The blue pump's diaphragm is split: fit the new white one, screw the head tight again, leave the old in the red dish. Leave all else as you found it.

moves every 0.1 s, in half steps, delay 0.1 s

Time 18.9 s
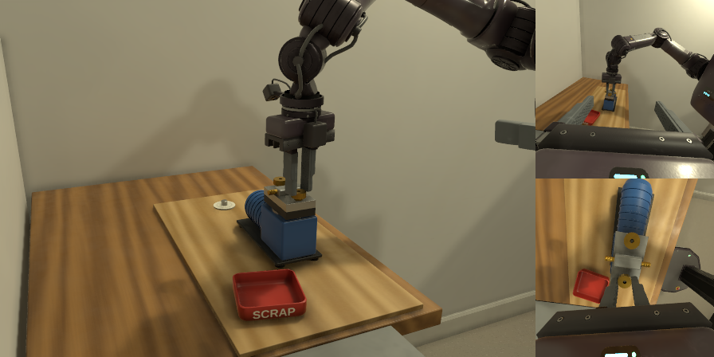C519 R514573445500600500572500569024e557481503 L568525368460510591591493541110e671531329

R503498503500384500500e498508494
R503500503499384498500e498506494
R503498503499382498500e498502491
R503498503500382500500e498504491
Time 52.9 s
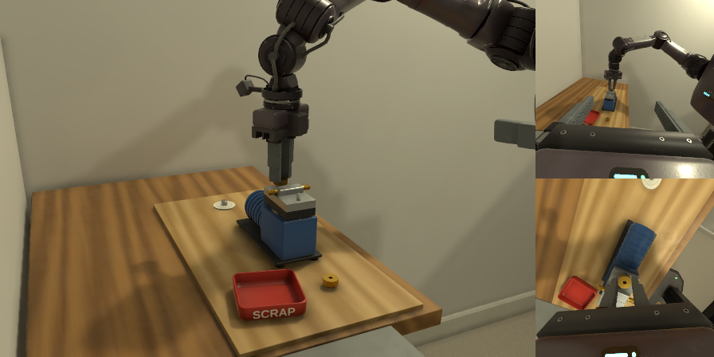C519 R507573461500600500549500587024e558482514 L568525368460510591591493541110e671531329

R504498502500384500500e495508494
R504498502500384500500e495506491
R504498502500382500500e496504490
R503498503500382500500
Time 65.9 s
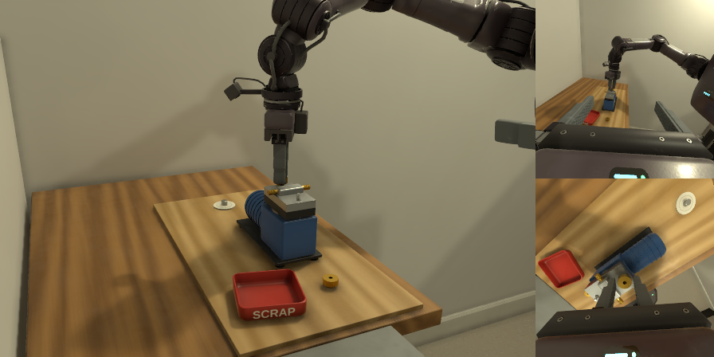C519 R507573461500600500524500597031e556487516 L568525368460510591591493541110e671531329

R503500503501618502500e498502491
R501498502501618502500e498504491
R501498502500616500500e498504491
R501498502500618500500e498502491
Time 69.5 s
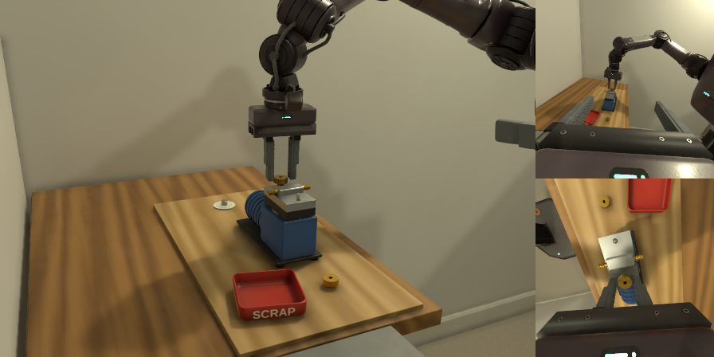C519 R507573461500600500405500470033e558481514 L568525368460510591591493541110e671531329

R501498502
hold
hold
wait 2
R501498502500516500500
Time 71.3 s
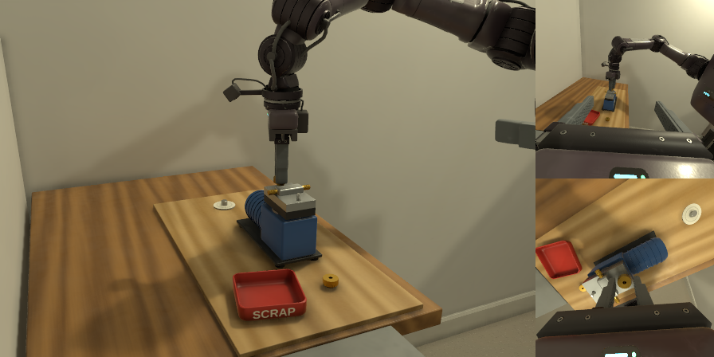C519 R507573461500600500509500600031e556487516 L568525368460510591591493541110e671531329

R503500503500614500500
R504498502501616502500e498500491
R503500503500616500500
R501498502500614500500e499498490
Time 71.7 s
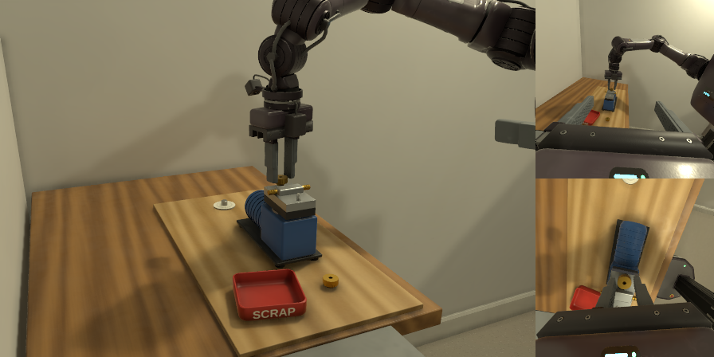C519 R507573461500600500582500557031e556488516 L568525368460510591591493541110e671531329

R503500503500610500488
R503498500500582500500
R503500503500548500500e499498490
R503500503500508500500
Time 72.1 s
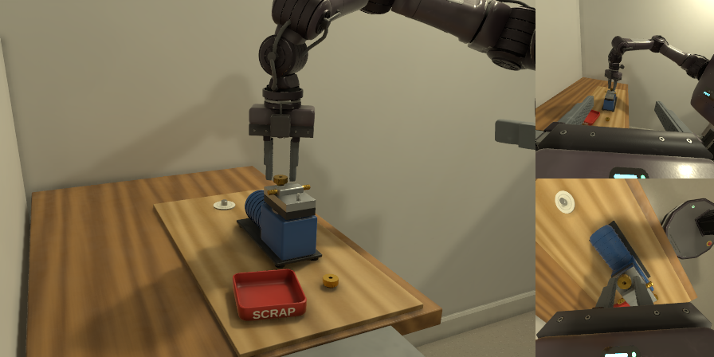C519 R507573461500600500599500484031e555489516 L568525368460510591591493541110e671531329

R501496502500472500500e504484486
R503496500500432500500
R503496500500400500494
R503496500500386500500
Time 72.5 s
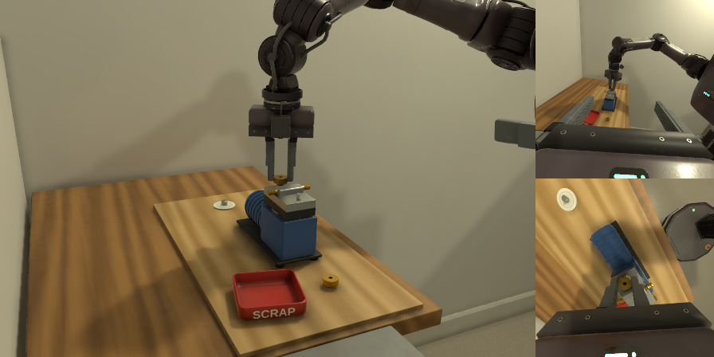C519 R507573461500600500600500502024e556485515 L568525368460510591591493541110e671531329

R504496502500386500500
R504496502500386500500
R504496502500386500500e499498490
R504496502500384500500
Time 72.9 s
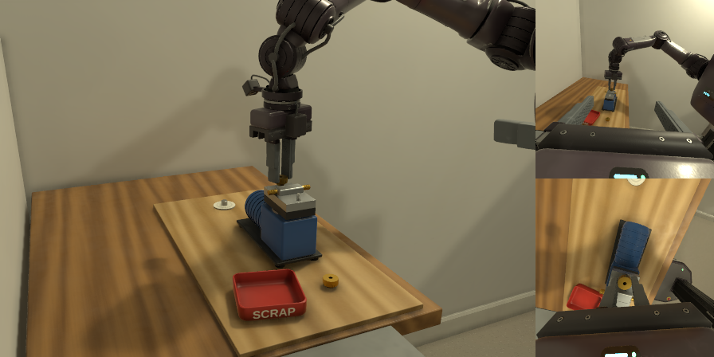C519 R507573461500600500563500578023e558482514 L568525368460510591591493541110e671531329

R504496502499384498500e496504493
R504496502500386500500e493512495
R504496502500386500500
R504496502500386500500e498504491
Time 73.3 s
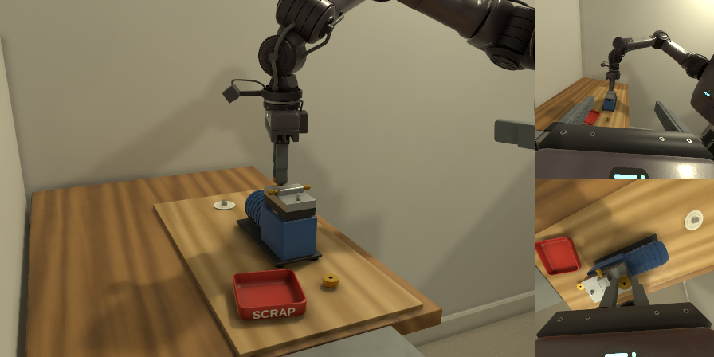C519 R507573461500600500481500598023e558482514 L568525368460510591591493541110e671531329

R504496502500386500500
R503496503499384498500e498502491
R503496503500386500500e495506491
R503496503500386500500
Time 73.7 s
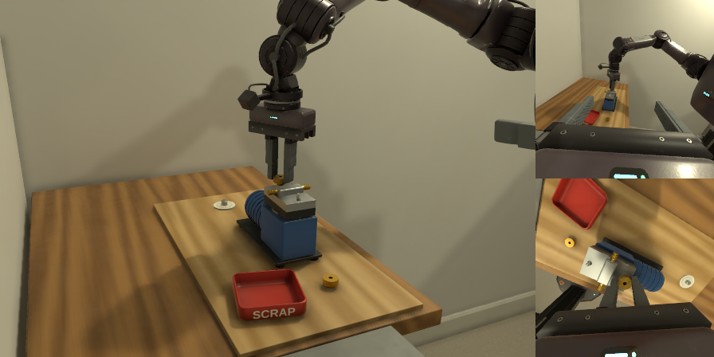C519 R507573461500600500412500548023e558482514 L568525368460510591591493541110e671531329

R503496503500390500500e496504490
R503496503500418500500
R503496503500452500500
R503496503500476500500
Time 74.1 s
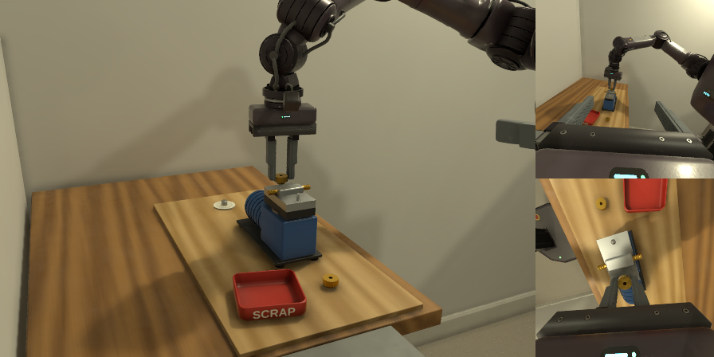C519 R507572461500600500404500474023e558482514 L568525368460510591591493541110e671531329

R503498503
hold
hold
R505476509500510500500
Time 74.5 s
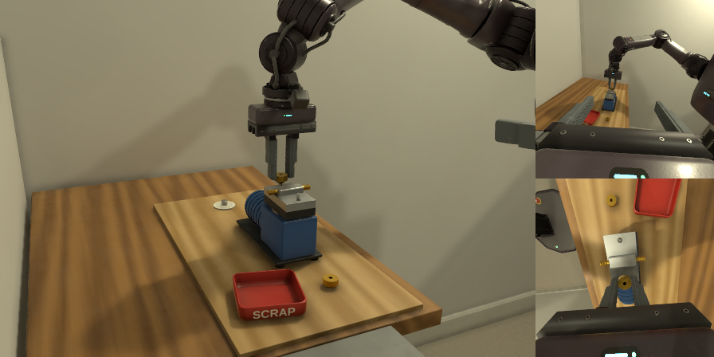C519 R507572461500600500407500463023e558481514 L568525368460510591591493541110e671531329

R513458521500522500500
R532468549500548500500
R549496574500574500500
R547538576500592500500
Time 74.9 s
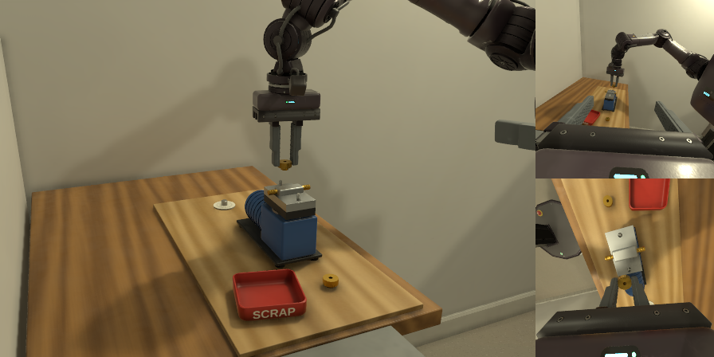C519 R510567466500600500402500482023e560479520 L568525367460510591591493541110e671531329

R538570562500600500500
R528590545502600499500
R519594525500594500500
R513590515500580500500
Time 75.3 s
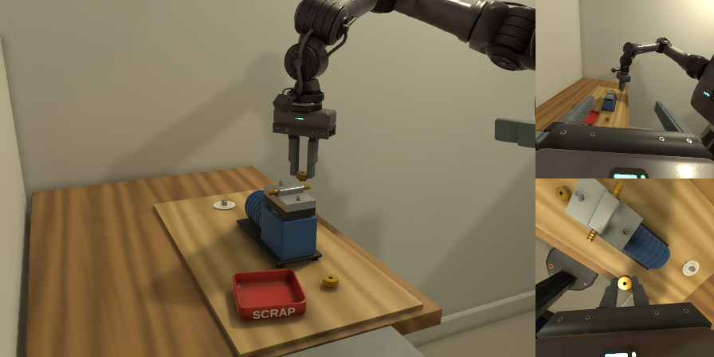C519 R519580480500600500415500552023e562490536 L568525368460510591591493541110e670531329

R508576509498564501500
R504560505498544501500
R504546502498524501500
R503532500500510500500e492522494
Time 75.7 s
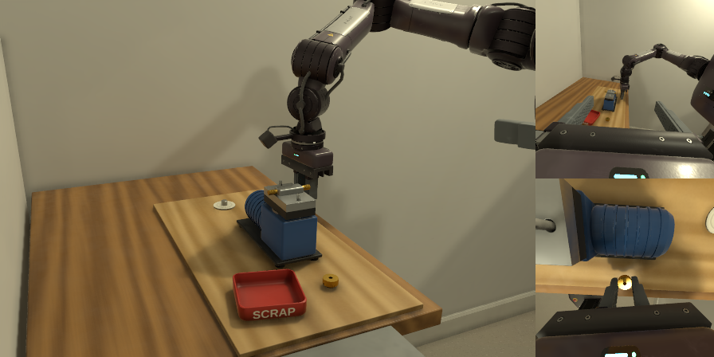C519 R520598482500600500450500587023e560499538 L568525368460510591591493541110e671531329

R501520502500504500513
R501510502
hold
hold
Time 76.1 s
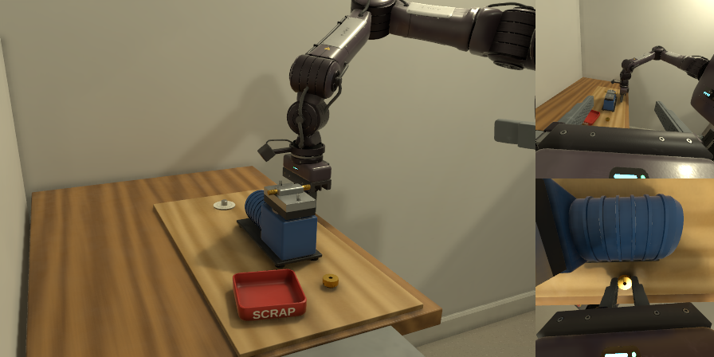C519 R520603482500600500455500589023e559502537 L568525368460510591591493541110e671531329

hold
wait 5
R502498499
hold
hold
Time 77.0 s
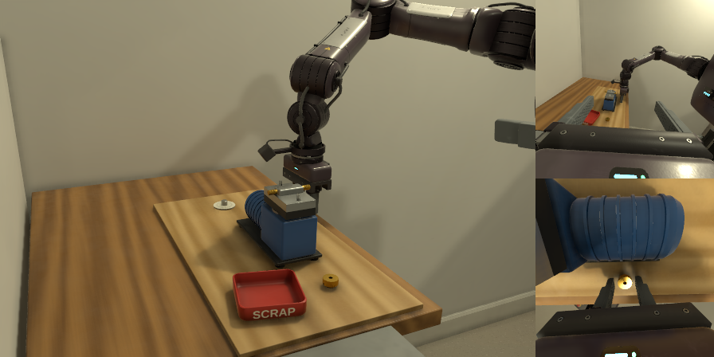C519 R520603482500600500454500589036e559502537 L568525368460510591591493541110e671531329

hold
R501474502498500504500
R500444500496500511527
R497418497491502521500
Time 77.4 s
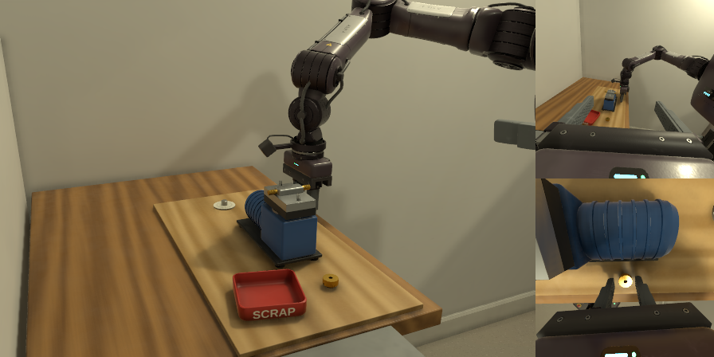C519 R520599481497600499455500589036e560501538 L568525368460510591591493541110e671531329

R493398492487502530540
R490388485483504539540
R486386475480504544540
R482392460478502545540e532496533
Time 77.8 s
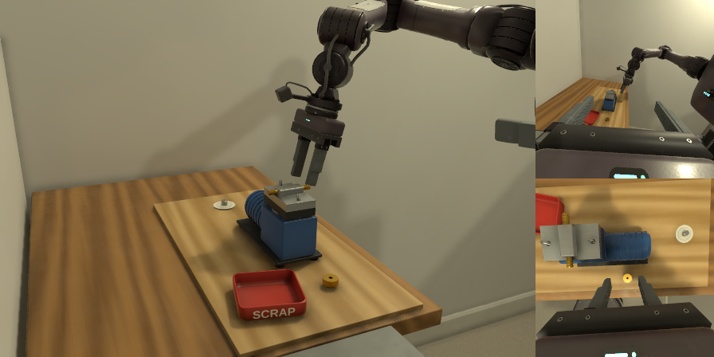C519 R518577479472595488457499590055e569499550 L568525368460510591591493541110e671531329

R478406445478502545540e515488511
R475440429482504540534
R475478419482502534500
R480508425485502529500
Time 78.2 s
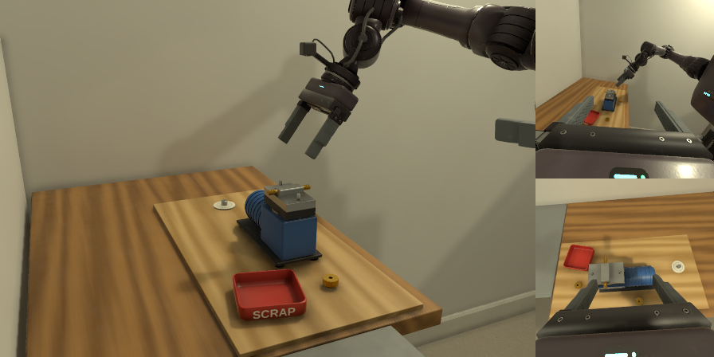C519 R513560465444579476459499591105e572497554 L568525368460510591591493541110e670531329

R486526441488502523500
R492532460492500518500
R496530477494500511500
R498522489495500507500
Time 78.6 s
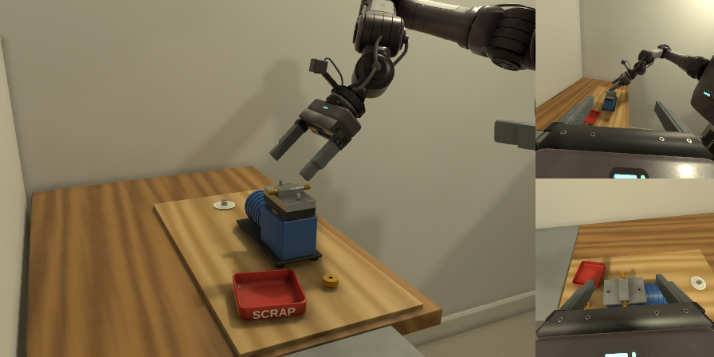C519 R509565453432567471460499592110e566498547 L568525368460510591591493541110e670531329

R500516497
R501510502
hold
hold
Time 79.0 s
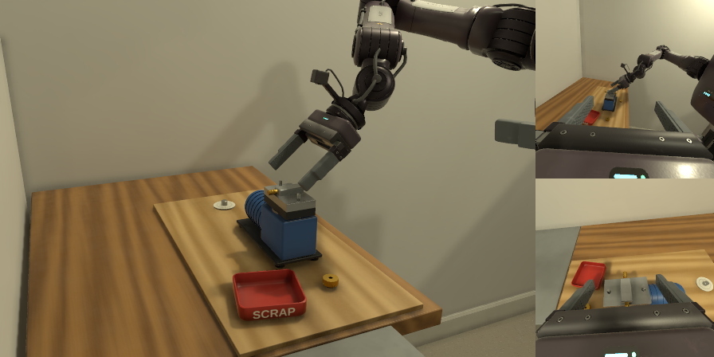C519 R509569452430565470460500592110e565499546 L568525368460510591591493541110e671531329

hold
R501518502
R500540500
R500546500
R501540502
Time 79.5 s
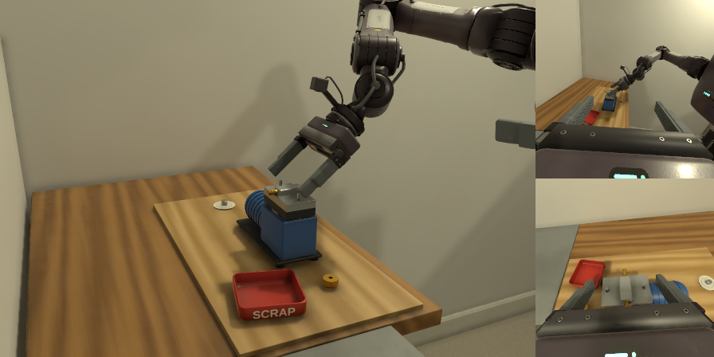C519 R509573452430565470460500592110e565501545 L568525368460510591591493541110e671531329

R503530503
R503520503500500500470e496518498
hold
R501502502
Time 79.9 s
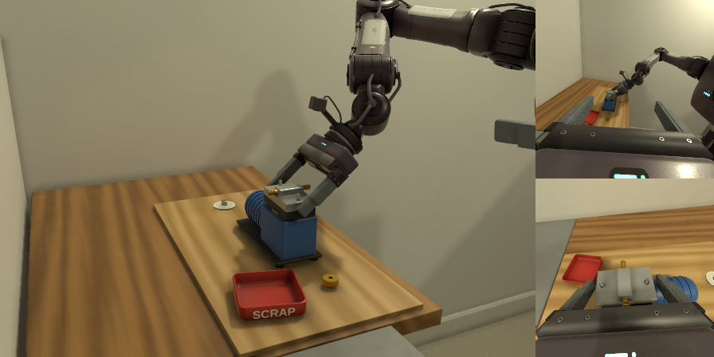C519 R509580452430565470460500592110e564504545 L568525368460510591591493541110e671531329

hold
hold
hold
hold
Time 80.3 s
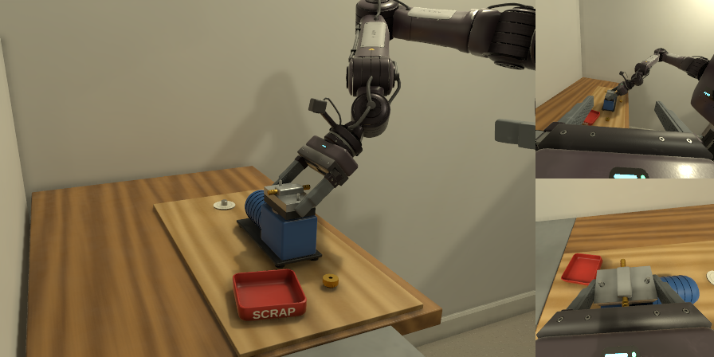C519 R509581452430565470460500592094e564505545 L568525368460510591591493541110e671531329

hold
R503474500
R503450500
R503438500498500501500
R510438496
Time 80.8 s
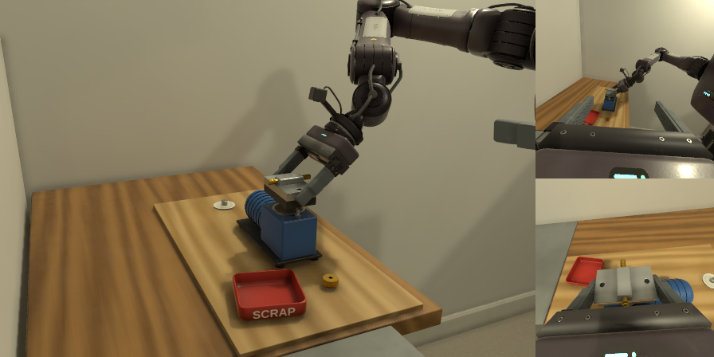C519 R509574452431565470460500592094e564504546 L568525368460510591591493541110e671531329

R534440481
R564450463e478462453
R585476448e464458422
R595506441e456466398
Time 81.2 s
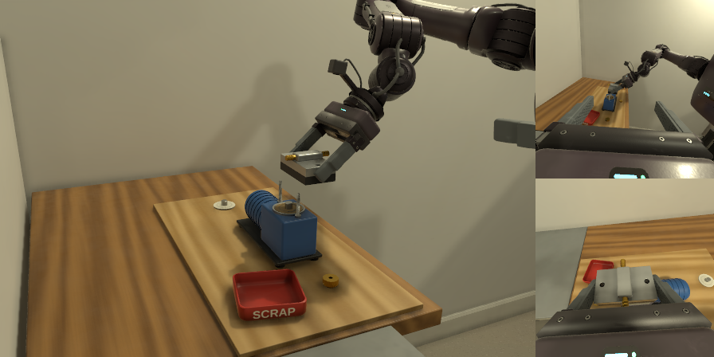C519 R518563446430565469460500592094e563498542 L568525368460510591591493541110e671531329

R589544444
R574578454
R553598470
R535604483e479552430
